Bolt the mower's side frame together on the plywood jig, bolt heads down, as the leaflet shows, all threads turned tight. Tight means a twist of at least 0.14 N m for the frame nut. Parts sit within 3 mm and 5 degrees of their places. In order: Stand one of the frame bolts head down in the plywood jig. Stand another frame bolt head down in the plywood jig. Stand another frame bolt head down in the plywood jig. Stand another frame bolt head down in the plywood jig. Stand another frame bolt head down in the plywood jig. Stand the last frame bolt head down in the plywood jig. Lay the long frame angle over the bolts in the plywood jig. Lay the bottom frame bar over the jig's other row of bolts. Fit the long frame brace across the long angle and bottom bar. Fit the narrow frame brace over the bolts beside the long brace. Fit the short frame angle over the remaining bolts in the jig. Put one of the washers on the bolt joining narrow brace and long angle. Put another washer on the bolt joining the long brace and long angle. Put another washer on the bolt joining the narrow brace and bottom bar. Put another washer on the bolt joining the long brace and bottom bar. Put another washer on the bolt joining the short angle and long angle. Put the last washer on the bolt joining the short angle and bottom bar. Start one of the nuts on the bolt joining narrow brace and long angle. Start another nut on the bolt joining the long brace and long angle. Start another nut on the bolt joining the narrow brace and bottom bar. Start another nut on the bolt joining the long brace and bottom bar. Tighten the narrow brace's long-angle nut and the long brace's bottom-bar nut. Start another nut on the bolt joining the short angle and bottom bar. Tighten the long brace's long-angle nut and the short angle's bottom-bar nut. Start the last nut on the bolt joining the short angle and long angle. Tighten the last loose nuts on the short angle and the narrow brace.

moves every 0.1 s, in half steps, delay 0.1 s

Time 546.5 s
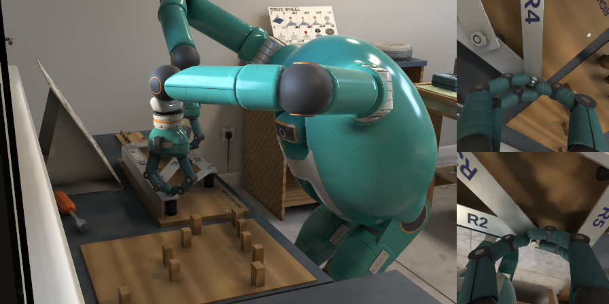C517 R473611613500600500430500572006t500486630i512502626m488517632e461519679 L469611533500600500588500453001t500512630i512487632m488501626e532546490

Rt500497500i500512503m500499499 Lt500509501i500491499m500485503
Lt500505499m500485503
Lt500502499i500496498m500487503
Ri500502501 Lt500499499i500502499m500493502
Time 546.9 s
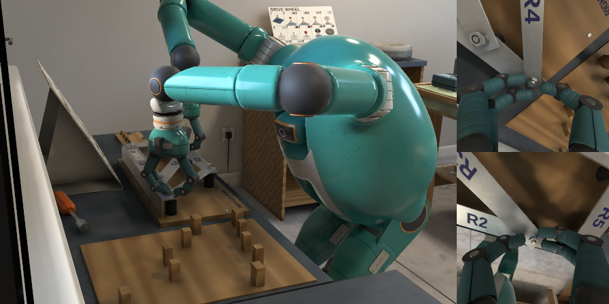C517 R473611613500600500430500571020t500481630i512515629m488519631e461519679 L469612533500600500588500453015t500519630i512481632m488493628e531546490

hold
Li500503500
hold
R500500500500494500500 L500500500500494500500m500499500
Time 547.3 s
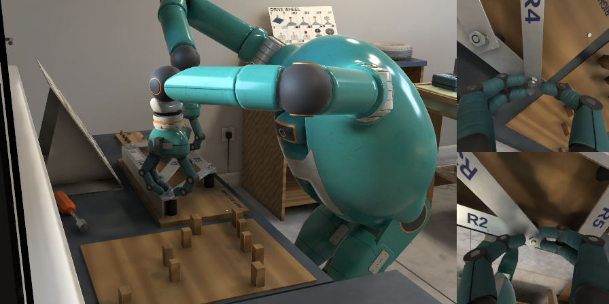C517 R473611613500600500430500571020t500481630i512517630m488518631e461519679 L469612533500600500588500453020t500519629i512481630m488483630e531546490

R502500499500464500500 L500500500500464500500
R504500499500432500500 L502500499500432500500e501492502
R504500501502418499500 L504500499499416498500
R504500501502416499500e496508501 L504500499500412500500
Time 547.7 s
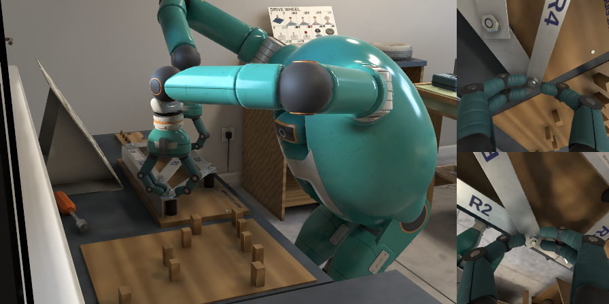C517 R473611613500600500410500543020t500481630i512517630m488518631e461521680 L469612533500600500599500486020t500519629i512482630m488482630e532545490

R504500499500416500500 L502500501500414500500
R504500499500416500500 L502500501500414500500e502488501
R502500501500416500500 L503500503500414500500
R502500501500420500500t500505500i500496500m500496500 L503500503500418500500t500496500i500504500m500504500
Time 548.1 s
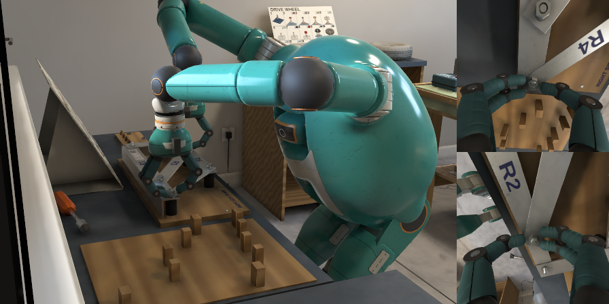C517 R474611613500600500402500481020t500481630i512517630m488518631e460523680 L470612533500600500587500549020t500519629i512482630m488482630e532544491

R502500501500452500500i500495500m500495500 L502502501502450499500t500495500i500505500m500505500
R500500500500484500500t500505500m500495500 L500500500502484499500i500505500
Rt500504500i500495500m500495500 Lt500496500i500505500m500505500
Rt500503500i500495500m500495500 L500500500500500500500t500497500i500505500m500505500
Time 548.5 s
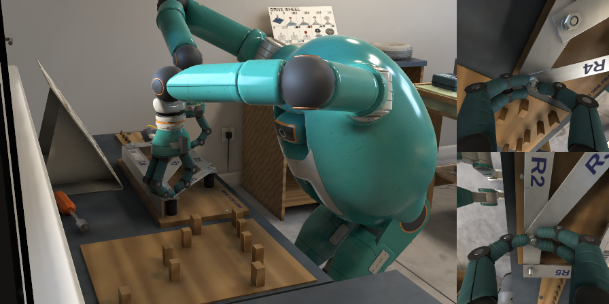C517 R474611613500600500412500453011t500485630i512514630m488514631e459525681 L470612533500600500568500573012t500515629i512486631m488486630e532543490

Rt500503500i500495500m500495500 Lt500497500i500501500m500505500
Rt500498499i500495500m500500499 Lt500502500m500505500
Ri500495500m500501499 Li500500499m500505500
Rt500502498i500499499m500497498 Lt500500499i500502499m500500499
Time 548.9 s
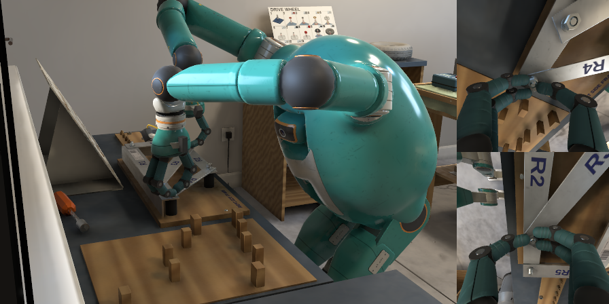C517 R474611613500600500412500453006t500486630i512508630m488512631e459525681 L470612533500600500568500574007t500514630i512487631m488492631e532543490

Rt500509496i500496497m500492497 Lt500493496i500506497m500503497
Rt500514492i500493494m500487494 Lt500487493i500510495m500506495
Rt500515491i500491494m500486493 Lt500485491i500513493m500509494
R500500500500506500500m500485492e503492497 L500500500500506500500i500514492
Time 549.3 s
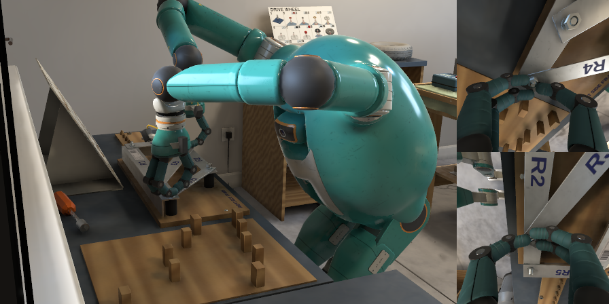C517 R474611613500600500412500453002t500488629i512502627m488512631e459525681 L470612533500600500568500573003t500512629i512487631m488497627e532543490

R498502499500542500500t500513491i500497499m500485492e505488494 L498500499498542501500t500486491i500516491m500505498
R495502497500582500500t500512492i500499500m500485492 L497500497500582500500i500517490
R495502497500602500500t500513492 L494500495500602500500m500503499e496506501
R494502500499598498500t500510493i500498499m500487493 L495502497500598500500t500489493i500514492
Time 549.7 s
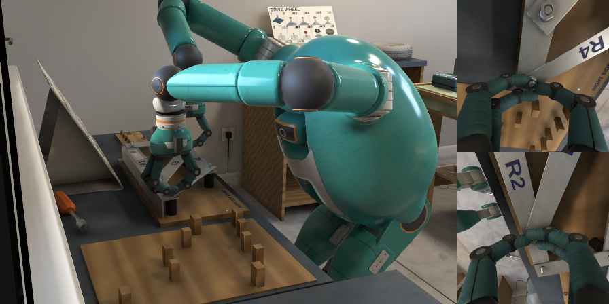C517 R474611613500600500400500492000t500489629i512499626m488513632e460523680 L470611533500600500592500540001t500511629i512485632m488501625e532544490

R496502501499562498500t500504498i500499500m500495498 L495502497500560500500t500496498i500505498m500501500
R498502501500524500500t500499500i500501500m500500499 L496502495500522500500t500501500i500499500m500499500
R498502499t500498500i500502500m500502500 Lt500502500i500498500m500497500
Rt500496500i500504500m500503500 Lt500504500i500496500m500496500
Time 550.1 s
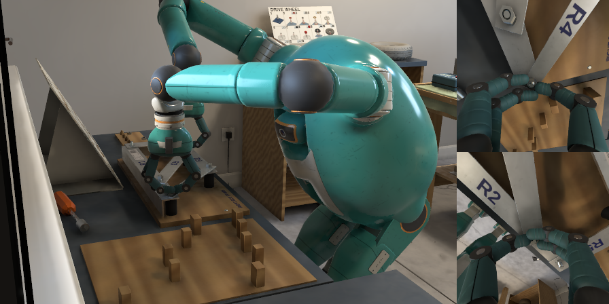C517 R474611613500600500404500529001t500488629i512500626m488513632e460522680 L470612533500600500600500503002t500512629i512486632m488501626e532545490

Rt500495500i500505500m500505500 L498502501500498500500t500505500i500494500m500495500
Rt500493500i500513503m500507499 L500500500t500507500i500493499m500487503
Rt500496500i500513504m500503499 Lt500504500i500494499m500487504
Ri500511504m500500499 Li500500499m500488504
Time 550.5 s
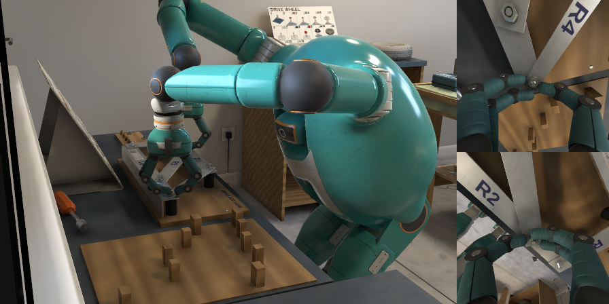C517 R473611613500600500404500529011t500484629i512505626m488518632e460522680 L469612533500600500600500504012t500517629i512481632m488495626e532545490

Ri500507502 Li500503499
Ri500504501
Ri500502501 Lm500498501
hold
hold
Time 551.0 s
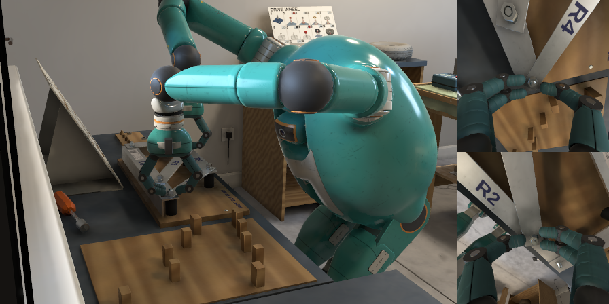C517 R473611613500600500404500529019t500481629i512517630m488518631e460522680 L470612533500600500600500504020t500519629i512482630m488483630e532545490

R500498500
R500494500e504490501 L500496500
R498476501500494500500 L499484502500494500500
R496462507500484500500 L499474504500486500500
R484468530500464500500 L498480507500464500500
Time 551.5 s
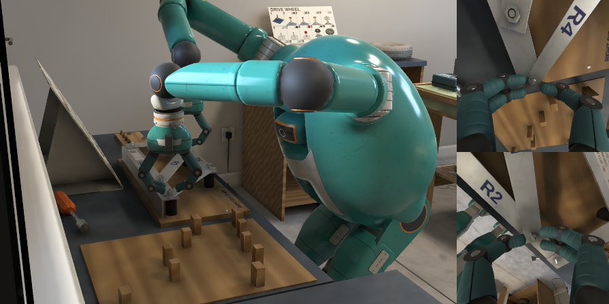C517 R473608613500600500403500526019t500481629i512517631m488518631e461520681 L469609533500600500600500507020t500519629i512482630m488483631e532544491

R466484556500444500500 L496488507500442500500
R450494579500426500500e511554601 L497492509499428498500e494486508
R440500595502416499500e517576614 L497494511499420498500e494484508
R438502602502414499500e533562605 L495494512500418500500e493490506
